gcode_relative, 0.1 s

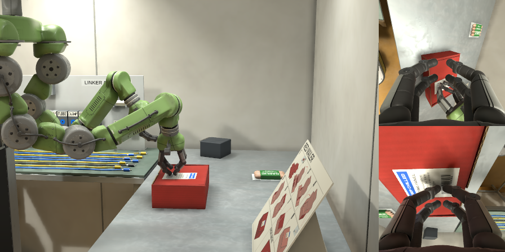R 532 93 100, 1 34 -94, -100 0 -1, 2, tips 18 -9 146, 18 9 147, -18 10 146, -18 -10 147. L 455 247 189, 59 0 -81, 81 1 59, 16, tips 19 16 147, 18 -16 146, -18 -16 147, -18 16 146. Base. Camera 736 -1481 531, -9 98 -17, 100 9 -1

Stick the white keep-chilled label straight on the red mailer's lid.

T1 G91 G1 X0.4 Y-1.4 Z11.7 A0.0 B0.0 C0.0 S15.1
T1 M100 (thumb) 0.0 -6.1 -0.2
T1 M100 (index) 0.0 6.5 -0.3
T1 M100 (middle) 0.0 4.7 -0.1
T1 M100 (ring) 0.0 -5.1 0.0
T2 G91 G1 X0.0 Y0.0 Z0.0 A0.0 B0.0 C0.0 S22.8
T2 M100 (thumb) 0.0 5.9 0.0
T2 M100 (index) 0.0 -6.5 0.3
T2 M100 (middle) 0.0 -6.1 0.0
T2 M100 (ring) 0.0 5.9 0.0
